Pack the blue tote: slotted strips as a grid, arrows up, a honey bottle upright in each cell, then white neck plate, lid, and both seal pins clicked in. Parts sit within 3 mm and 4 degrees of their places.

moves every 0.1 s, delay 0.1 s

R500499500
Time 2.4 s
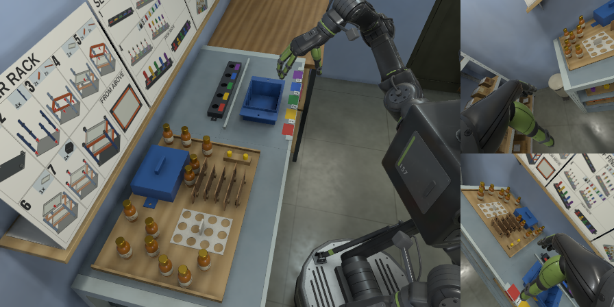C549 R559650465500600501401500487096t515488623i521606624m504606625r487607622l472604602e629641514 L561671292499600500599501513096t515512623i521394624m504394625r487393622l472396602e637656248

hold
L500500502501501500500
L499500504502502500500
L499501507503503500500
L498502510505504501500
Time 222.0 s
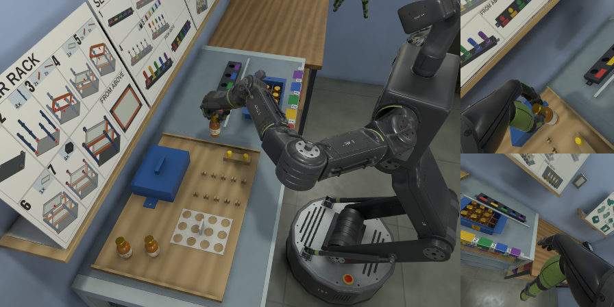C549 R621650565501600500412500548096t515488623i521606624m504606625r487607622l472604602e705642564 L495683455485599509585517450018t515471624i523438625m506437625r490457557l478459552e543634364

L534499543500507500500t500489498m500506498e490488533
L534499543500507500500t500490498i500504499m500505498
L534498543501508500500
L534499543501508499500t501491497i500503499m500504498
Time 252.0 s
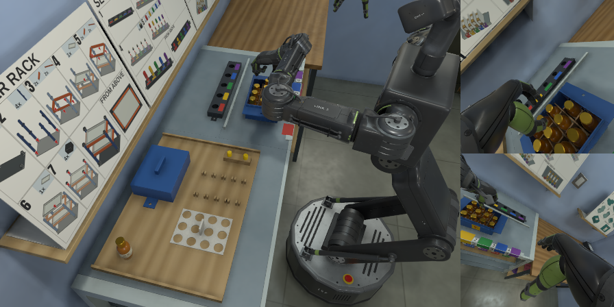C549 R621650565501600500412500548096t515488623i521606624m504606625r487607622l472604602e706641564 L535695524485599506584516449037t515480624i524427625m506427625r490459564l478460558e538656435

L471499452500493500500
L471500452500493501500e486498456
L470500451500493501500r500501501l500500501
L470499452500494500500
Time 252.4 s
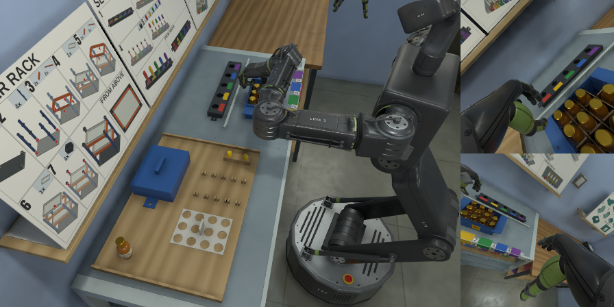C549 R621650565501600500412500548096t515488623i521606624m504606625r487607622l472604602e706642564 L522695504483598505589517458037t515480624i524427626m506427625r490459565l479461559e532657415

L470499451500494500500
L470500451500493500500
L470501451500493500500e501498457
L471500452500493500500e503497458
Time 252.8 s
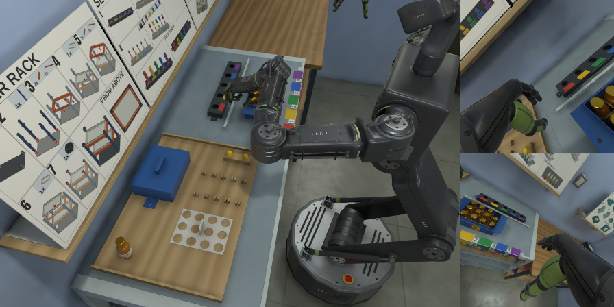C549 R621650565501600500412500548096t515488623i521606624m504606625r487607622l472604602e706642564 L511696485483599504592517466037t515480624i524427626m506427625r490460566l479461560e531658400

L470499452500493501500e505497458
L470500452500494500500
L470499451500494500500
L470499451500493500500
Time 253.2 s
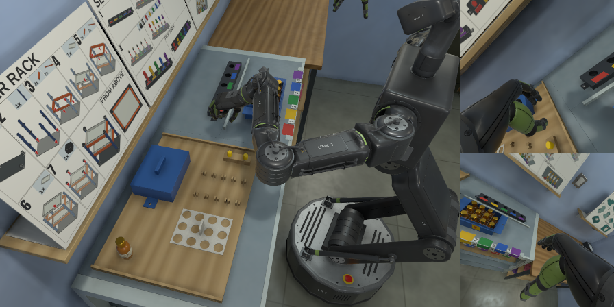C549 R621650565501600500412500548096t515488623i521606624m504606625r487607622l472604602e706642564 L498696465483598503595517475037t515480624i524427626m506427625r490460566l479461560e533657382

L471500452500493501500
L470499452500493501500e514497468
L470499452500493501500e514496471
L470499452500493500500e514497473
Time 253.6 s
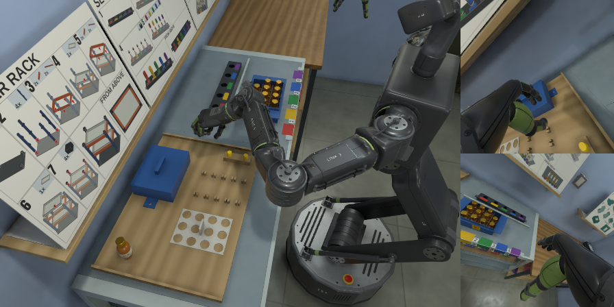C549 R621649565501600500412500548096t515488623i521606624m504606625r487607622l472604602e706642564 L485696444482598501597518485037t515480624i524427626m506427625r490460566l479461560e539657367

L471500452500494500500e513500478
L470499452500493501500e513499479
L470500452500493501500
L470500452500493500500
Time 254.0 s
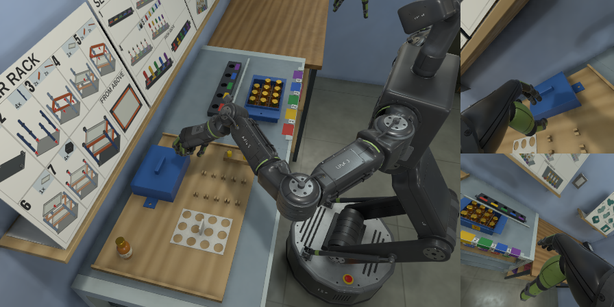C549 R621650565501600500412500548096t515488623i521606624m504606625r487607622l472604602e705642564 L473696423482598499598518494037t515480624i524427626m506427625r490460566l479461560e545656357

L471500452501493500500
L470499452501493501500
L470499453500494501500
L470499453500494501500
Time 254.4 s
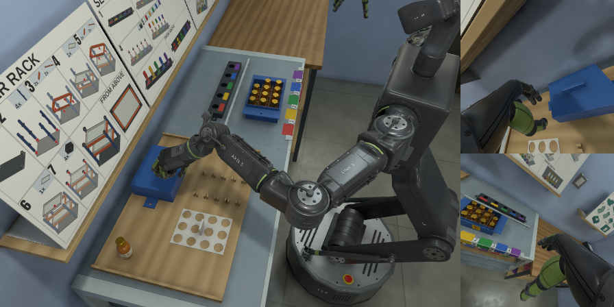C549 R621650565501600500412500548096t515488623i521606624m504606625r487607622l472604602e705642564 L458696400482598498598518505037t515480624i524427626m506427625r490460566l479461560e549657351

L471500452500493501500e500497499
L471500452500493501500
L471499453500493501500
L471500454500493501500
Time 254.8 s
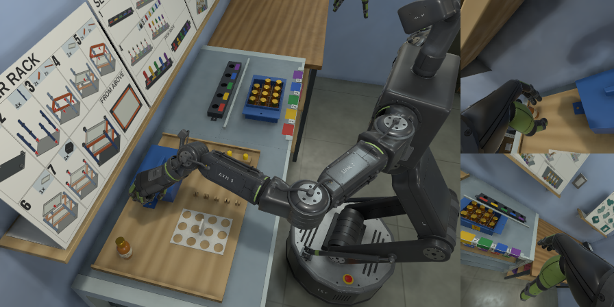C549 R621649565501600500412500548096t515488623i521606624m504606625r487607622l472604602e705642564 L445697379482598497597518515037t515480624i524427626m506427625r490460566l479461560e548656352

L470501454500494501500
L472504456500494501500
L475507462500494501500
L481511471500494501500
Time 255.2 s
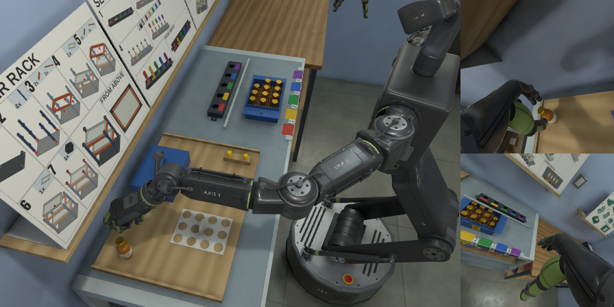C549 R621649565501600500412500548096t515488623i521606624m504606625r487607622l472604602e705642564 L435698362482598496596518523037t515480624i524427626m506427625r490460566l479461560e544657358

L491515486
L498515497499498500500
L500508501
L501502501
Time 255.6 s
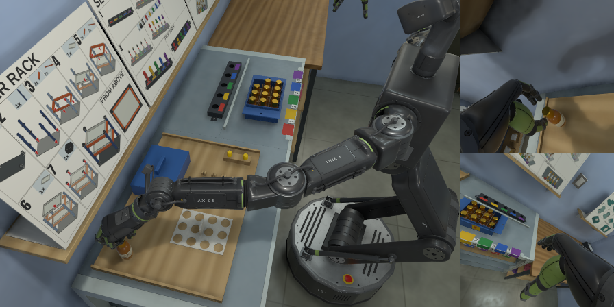C549 R620650565501600500412500548096t515488623i521606624m504606625r487607622l472604602e705642564 L431704356482598495594518528037t515480624i524427626m506427625r490460566l479461560e539660367

hold
L501499500
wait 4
L501498502
L501498503
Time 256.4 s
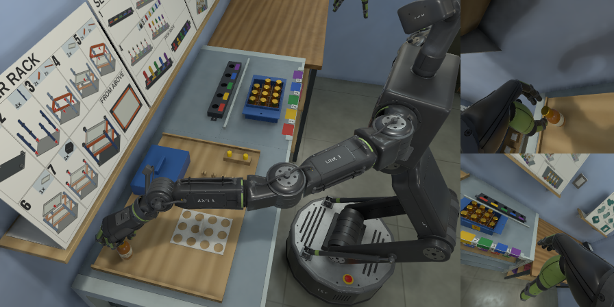C549 R621650565501600500412500548096t515488623i521606624m504606625r487607622l472604602e705642564 L431705356482598495594518527037t515480624i524427626m506427625r490460566l479461560e539660367

hold
hold
hold
L500506501
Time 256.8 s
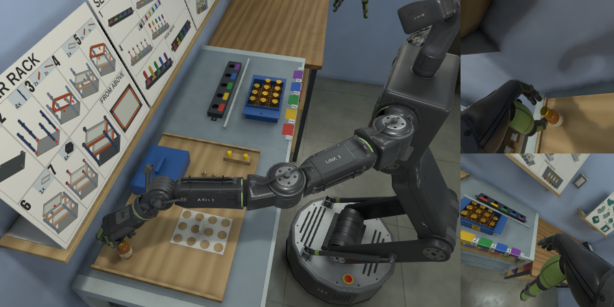C549 R621650565501600500412500548096t515488623i521606624m504606625r487607622l472604602e705642564 L431704357482598495594519527037t515480624i524427626m506427625r490460566l479461560e539660367

L499513503500499501500
L499516503
L501515501
L501509500
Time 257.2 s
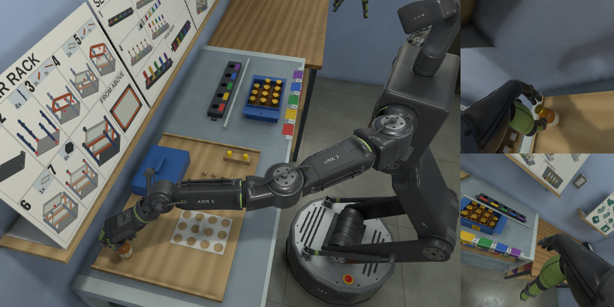C549 R621650565501600500412500548096t515488623i521606624m504606625r487607622l472604602e705642564 L430710358482598494594519528037t515480624i524427626m506427625r490460566l479461560e538662369

L501502500
hold
Lt500494500i500506500m500506500
Lt500490500m500510500
Lt500495500i500506500m500505500
